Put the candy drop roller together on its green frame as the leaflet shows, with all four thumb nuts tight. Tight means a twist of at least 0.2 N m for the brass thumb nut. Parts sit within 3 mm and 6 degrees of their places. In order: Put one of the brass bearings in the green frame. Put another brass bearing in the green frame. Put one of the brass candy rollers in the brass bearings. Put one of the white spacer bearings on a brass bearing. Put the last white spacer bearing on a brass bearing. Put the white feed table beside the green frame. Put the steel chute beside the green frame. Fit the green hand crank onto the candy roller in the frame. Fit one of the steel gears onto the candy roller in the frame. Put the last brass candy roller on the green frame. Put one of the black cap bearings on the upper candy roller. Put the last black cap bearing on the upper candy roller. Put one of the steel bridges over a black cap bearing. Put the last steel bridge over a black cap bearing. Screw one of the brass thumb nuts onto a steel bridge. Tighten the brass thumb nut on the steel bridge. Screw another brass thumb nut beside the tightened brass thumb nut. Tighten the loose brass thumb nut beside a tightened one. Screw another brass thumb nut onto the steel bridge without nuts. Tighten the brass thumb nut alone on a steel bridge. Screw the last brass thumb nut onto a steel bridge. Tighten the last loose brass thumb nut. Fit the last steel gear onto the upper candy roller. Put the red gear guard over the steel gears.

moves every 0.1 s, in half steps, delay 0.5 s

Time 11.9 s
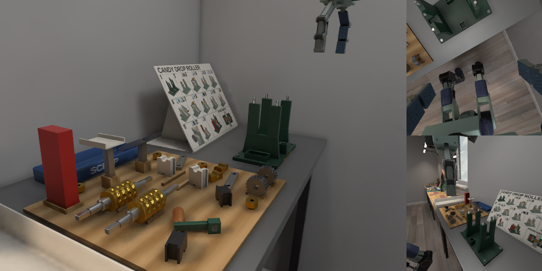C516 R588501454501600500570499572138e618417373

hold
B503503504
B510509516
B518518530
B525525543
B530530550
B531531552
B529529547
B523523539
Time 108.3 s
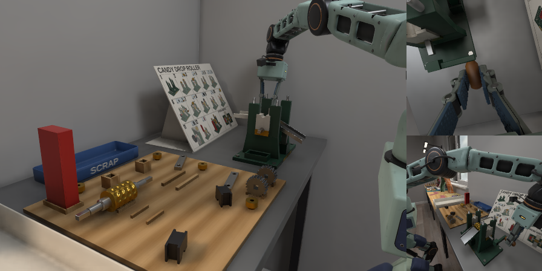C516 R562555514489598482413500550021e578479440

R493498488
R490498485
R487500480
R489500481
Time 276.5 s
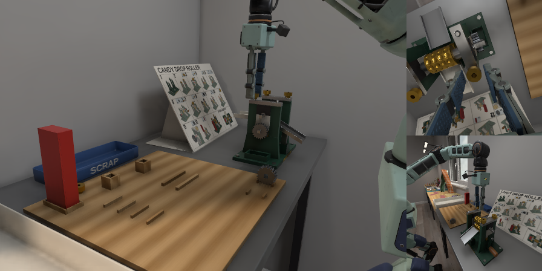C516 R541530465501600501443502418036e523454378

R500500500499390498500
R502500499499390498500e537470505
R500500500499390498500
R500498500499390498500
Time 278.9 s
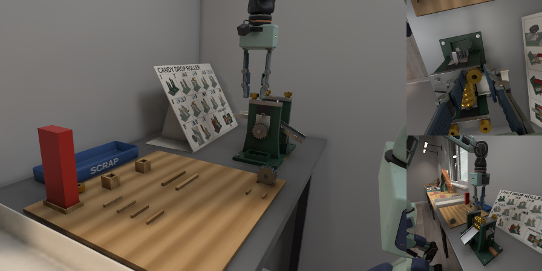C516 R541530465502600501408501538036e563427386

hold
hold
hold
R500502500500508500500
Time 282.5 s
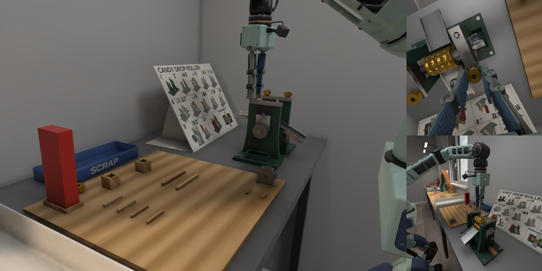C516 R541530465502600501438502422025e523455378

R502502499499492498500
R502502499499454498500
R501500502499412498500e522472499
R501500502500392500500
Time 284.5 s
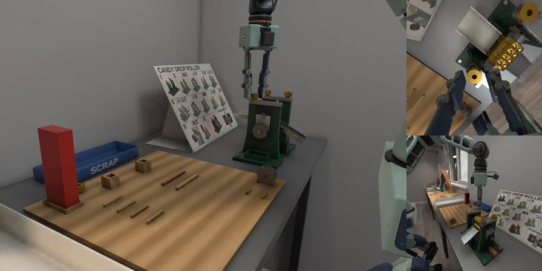C516 R541530465501600501587499549036e548432381

R502500499499390498500
R499500498499388498500
R500500500500390500500
R500500500500390500500
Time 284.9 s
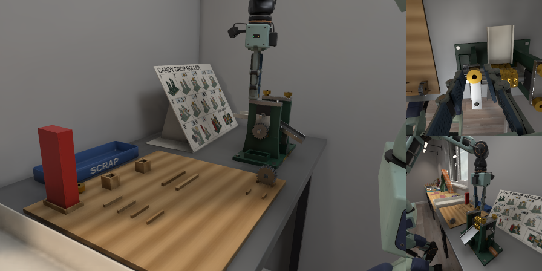C516 R541530465501600501521499598036e555429384

R500500500499398498500
R500500500500438500500
R500500500500478500500
hold
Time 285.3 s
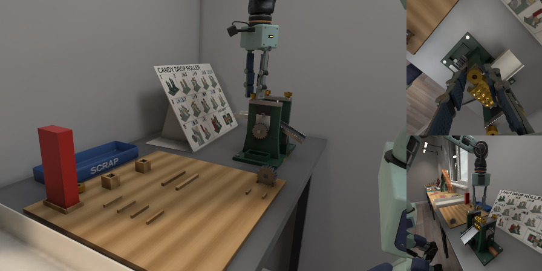C516 R541530465501600501442500581036e560428385

R498500501500500500477
R500500500
hold
R500502500
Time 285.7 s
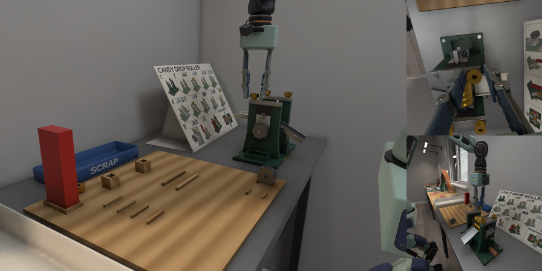C516 R541530465501600501406501535036e565427387

R500502500500508500500
R500502500500548500500e485502494
R500502500501588502500
R500502500501606502500
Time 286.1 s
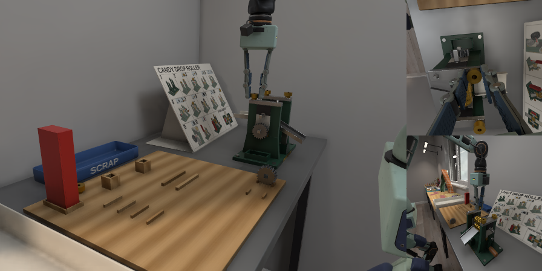C516 R541530465501600501406501534025e565427387

R500500500500610500500
R500500500500612500500e472508490
R500500500501610502500
R500500500501610502500
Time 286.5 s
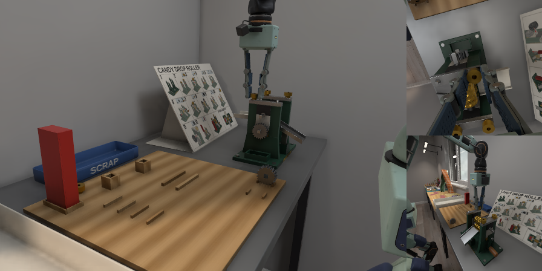C516 R541530465501600501417500556025e563427387

R500500500500610500500e471512489
R500500500500610500500
R500500500500612500500
R500500500503612501500e464516488
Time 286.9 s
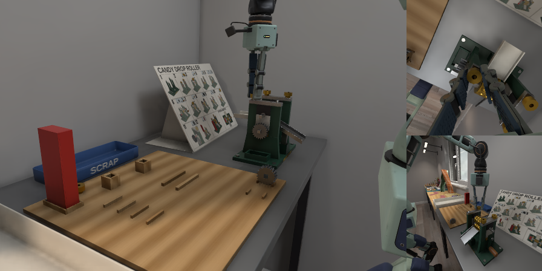C516 R541530465501600501486499599025e559428385

R500500500503610501500
R500498500500610500500
R500498500500612500500
R500498500501610502500e458526491
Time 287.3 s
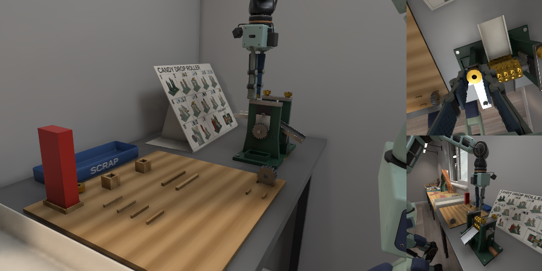C516 R541530465501600501564499577025e553430383

R498498501501610502500
R498498501501612502500
R498498501503610501500
R498498501503608501500e458534491
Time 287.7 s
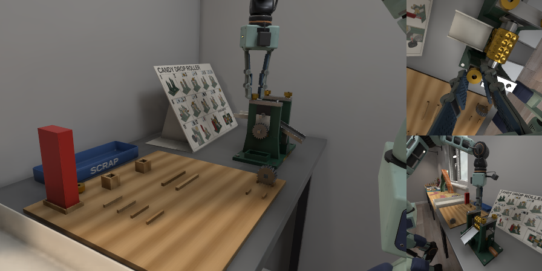C516 R541530465501600501600499504025e545434380

R498498501503608501500
R498498501503610501500
R498498501504612503500e466538496
R496498502504612503500
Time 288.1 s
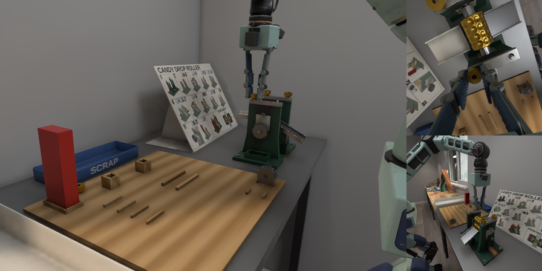C516 R541530465501600500569499428025e537440379

R496498502503604501500
R496498502503564501500e481524499
hold
hold
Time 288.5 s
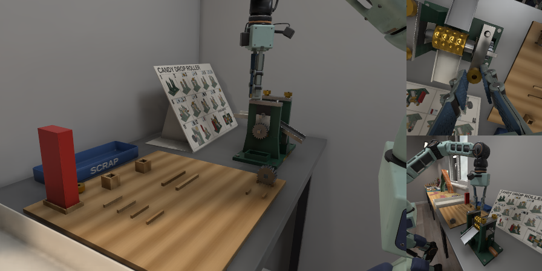C516 R541530465501600500494500400025e529447378

R496496502500500500500
hold
hold
R496496502503498501515
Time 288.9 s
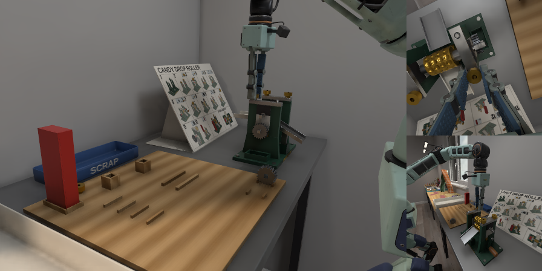C516 R541530465501600501438501421025e523455378

R496498502503498501511
hold
hold
R502502499500492500500
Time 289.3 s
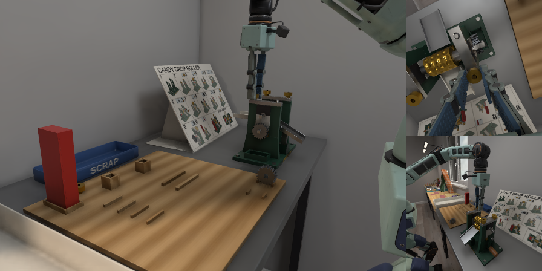C516 R541530465502600500438501422025e523455378

R502500499499454498500
R502500499499412498500e523470501
R501500502499392498500
R500500500499390498500
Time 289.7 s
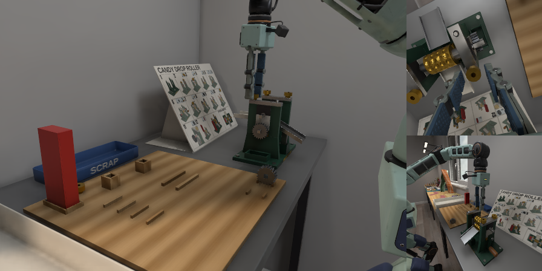C516 R540530465501600502438502421040e523455378

R500498500499390498500e535462501
R502498499499390498500
R500500500499390498500
R500500500499388498500e537468505
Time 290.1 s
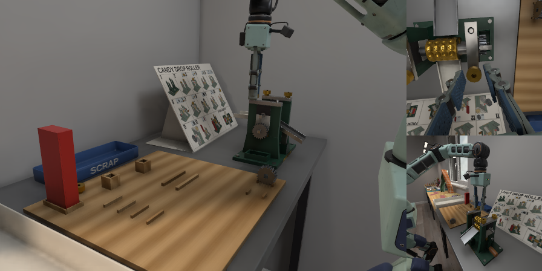C516 R541530465501600501478501402036e525451378

R500500500500390500500
R499500498499390498500
R502500499499390498500e536476508
R500500500499390498500
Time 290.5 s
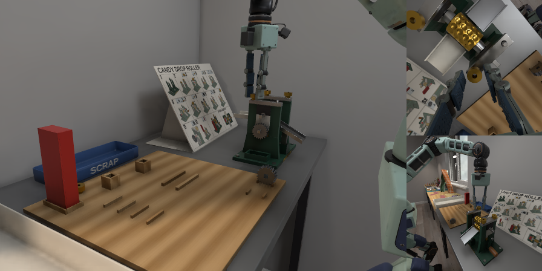C516 R541530465501600501558500418036e533443378

R500500500499390498500
R500498500500390500500
R502500499499390498500e532486508
R500500500499388498500
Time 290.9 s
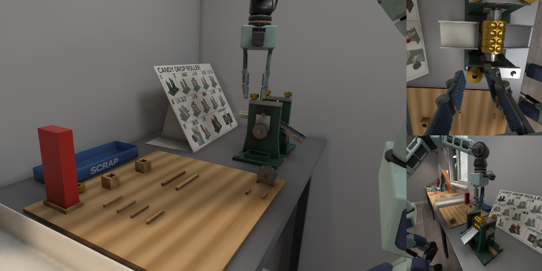C516 R541530465501600501599499488036e542436380

R500500500499388498500
R502500499499390498500
R500500500500392500500e523492508
R498500501500392500500
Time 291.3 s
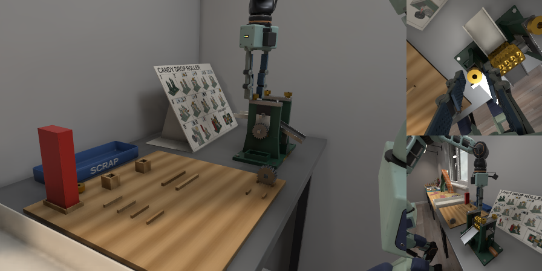C516 R541530465501600501576498565036e550431382

R500500500499390498500
R502500499499390498500
R500500500499390498500
R500500500499396498500
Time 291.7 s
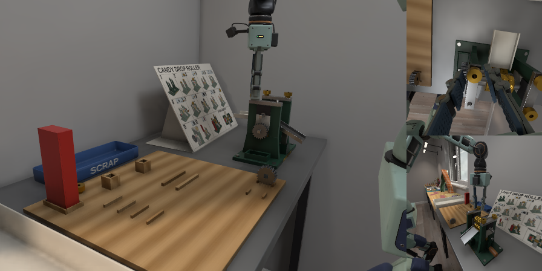C516 R541530465501600501502499600036e557429384

R500500500500436500500
R500500500500478500500
hold
R500500500500500500477
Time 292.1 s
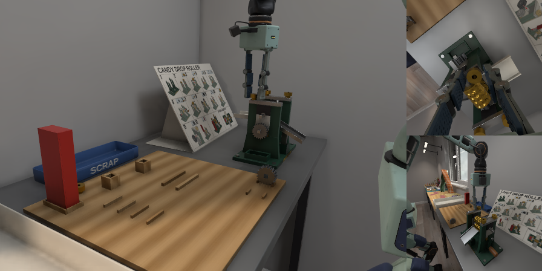C516 R541530465501600501427500569036e562427386

R500500500
hold
hold
hold
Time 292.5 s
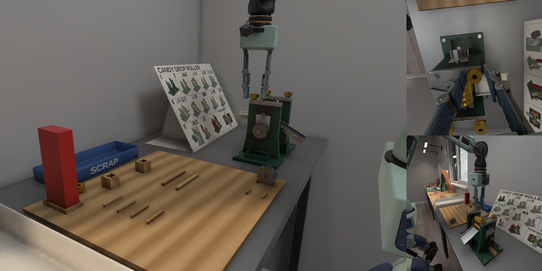C516 R541530465502600501406501535036e565427387

hold
R500502500500508500500
R500502500500544500500e485504494
R500502500501584502500
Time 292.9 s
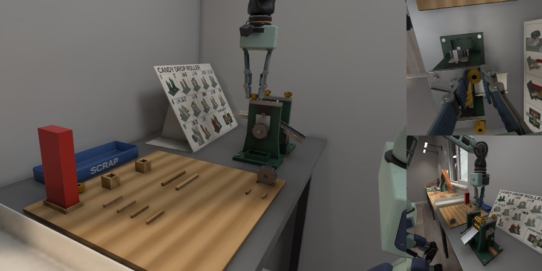C516 R541530465501600501406501535023e565427387

R500500500501602502500
R500500500501606502500
R500500500501606502500e475506491
R500500500501604502500
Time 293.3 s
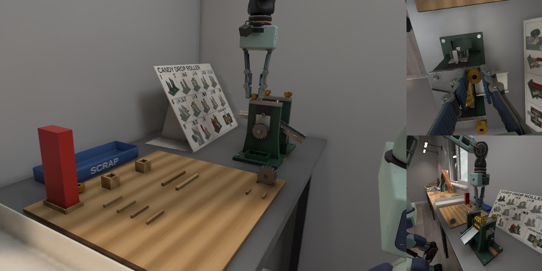C516 R541530465501600501409501541023e565427387

R500500500501604502500
R500500500501606502500
R500500500503606501500e470512487
R500500500503606501500
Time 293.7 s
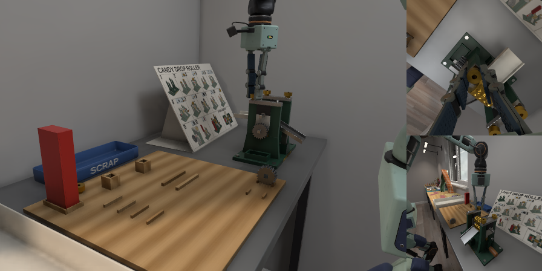C516 R541530465501600501463500593023e560428385

R500500500501606502500
R500500500501606502500
R500500500500604500500e462518489
R500498500501604502500
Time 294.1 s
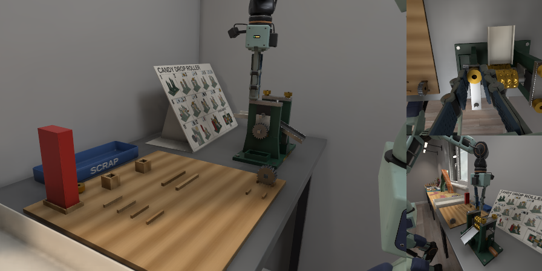C516 R541530465501600501540499592023e555429384

R500498500501604502500
R498498501501606502500e461526492
R498498501501606502500
R498498501501604502500
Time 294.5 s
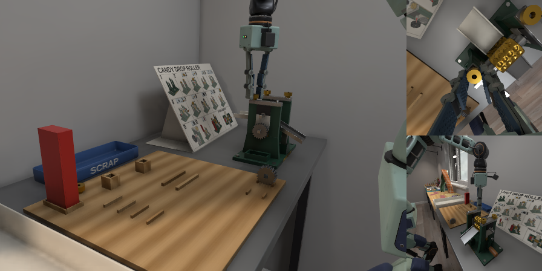C516 R541530465501600501594499535023e549432381

R498498501501604502500e463530491
R498498501503606501500
R498498501503606501500
R498498501503604501500e465534494
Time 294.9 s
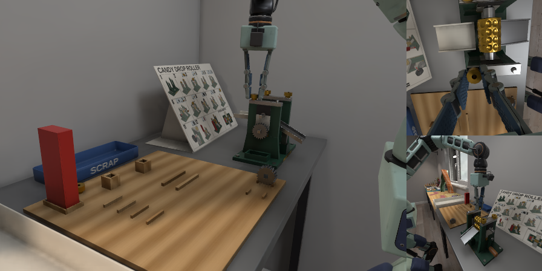C516 R541531465501600501590499457023e540437379

R498498501504604503500
R498498501504602503500e469536497
R496498502503584501500
R496498502503562501500
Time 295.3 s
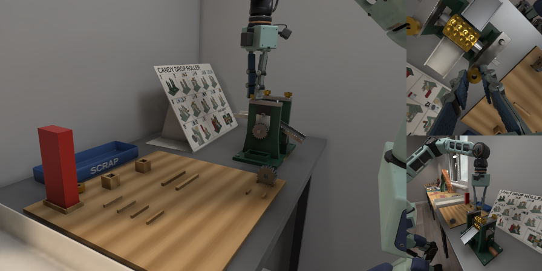C516 R541531465502600500533500406023e532444378

R496498502503544501500
R496498502503530501500
R496498502500526500500
R496498502500524500500
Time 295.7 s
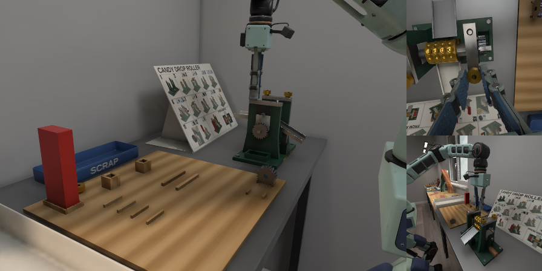C516 R541531465501600500458501409023e525452378

R496498502503524501500e492512498
R496498502503522501500
R496498502501514502500
hold
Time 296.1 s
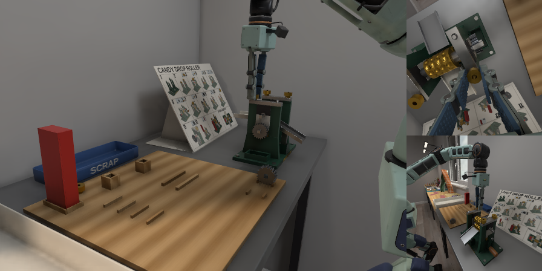C516 R541531465501600501432501427023e522455378

hold
R496498502501512502500
R496498502501524502500
R496498502501528502500
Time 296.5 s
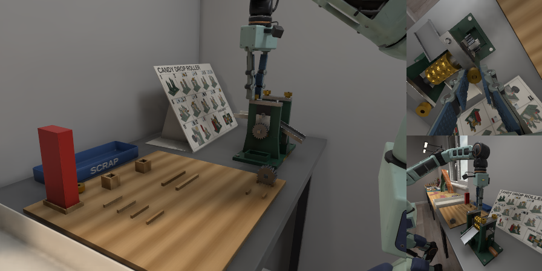C516 R541531465501600501421501439023e521458378

R496498502503526501500
R498498501503516501500
hold
R498498501500502500500
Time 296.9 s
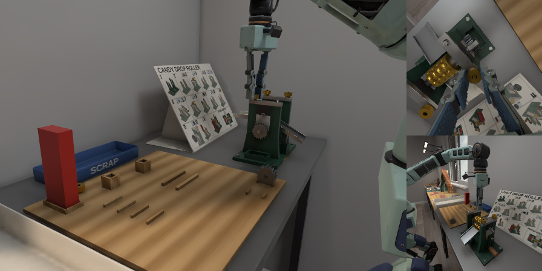C516 R541531465501600500417501445023e521458378

hold
hold
R498498501500500500515
R498498501500500500512
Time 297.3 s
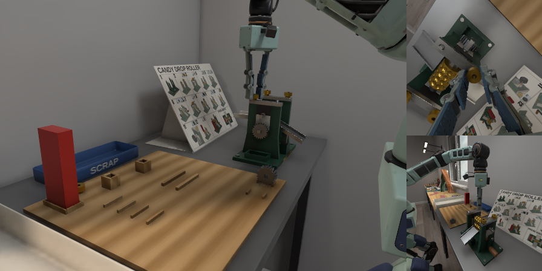C516 R541531465501600501410502457024e520459378

hold
hold
R502498499
R502488499
R499474498500494500500
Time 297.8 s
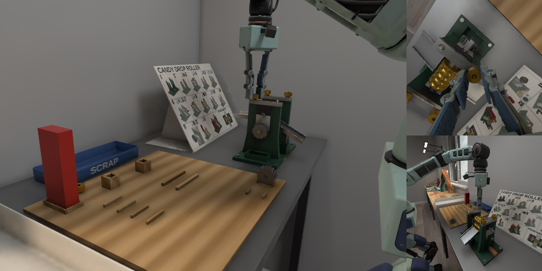C516 R541531465501600501409502458026e520460378

R488458491498484501500e507484492
R472450481496472502500
R448474467498462501500
R429506454498454501500
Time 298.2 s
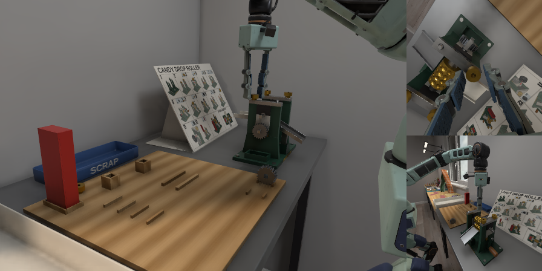C516 R541530465501600501409502458036e520459378

R420528446496450500500
R420532446496450500503e491502455
R421532447496450502500e490506457
R420534446497450504500e494504460
